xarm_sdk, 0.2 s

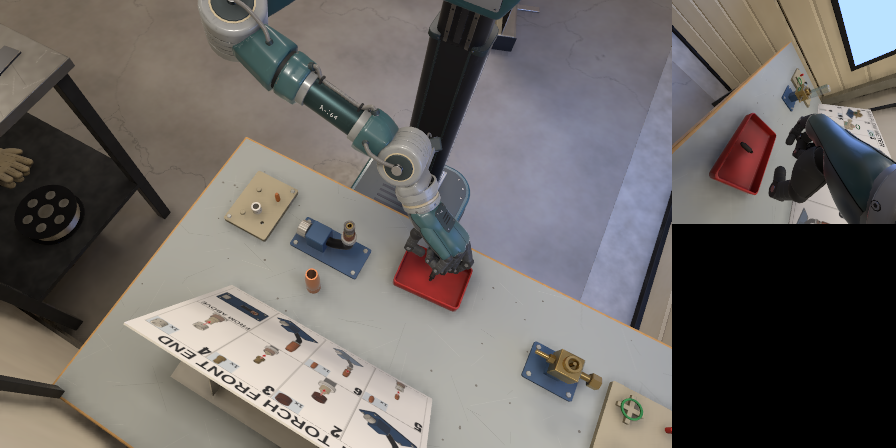R 477 182 90, 36 2 -93, 0 100 2, 22, tips 17 21 106, 17 72 108, 6 44 73, -10 39 64, -21 39 57. Camera 801 180 863, -36 -21 -91, -50 86 -1
arm.set_servo_cartesian([477.4, 182.0, 90.4, 178.6, 21.0, 179.3])
arm.set_gripper_position(194)
arm.move_thumb(16.9, 21.0, 106.4)
arm.move_index(16.7, 72.3, 107.9)
arm.move_middle(6.4, 43.7, 72.9)
arm.move_ring(-9.8, 39.3, 63.7)
arm.move_little(-21.2, 39.0, 57.3)

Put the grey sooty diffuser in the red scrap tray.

arm.set_servo_cartesian([486.5, 145.2, 124.3, 179.2, 20.3, 178.4])
arm.set_gripper_position(192)
arm.move_thumb(16.8, 21.1, 106.2)
arm.move_index(16.7, 72.5, 107.8)
arm.move_middle(6.4, 43.4, 74.3)
arm.move_ring(-9.8, 39.3, 65.4)
arm.move_little(-21.2, 38.9, 58.7)
